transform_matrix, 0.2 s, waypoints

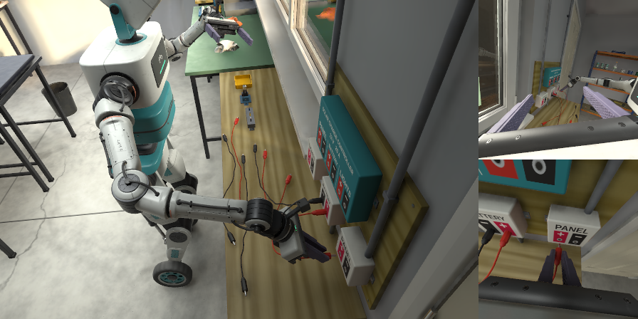R 616 -570 163, 64 4 -77, 6 -100 0, 16. L 396 178 456, 38 -92 -7, -87 -39 32, 128. Base. Camera 450 -1022 948, -5 73 -68, 100 0 -7
right matrix: 0.769 0.062 0.636 0.616 0.050 -0.998 0.037 -0.570 0.637 0.003 -0.771 0.163; gripper: 0.016
left matrix: 0.318 -0.866 0.385 0.396 0.060 -0.387 -0.920 0.178 0.946 0.316 -0.071 0.456; gripper: 0.128
base: 0.000 0.000 0.000

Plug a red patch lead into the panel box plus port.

right matrix: 0.766 0.066 0.639 0.617 0.053 -0.998 0.039 -0.570 0.640 0.004 -0.768 0.164; gripper: 0.000
left matrix: 0.318 -0.867 0.385 0.395 0.061 -0.386 -0.920 0.178 0.946 0.316 -0.070 0.456
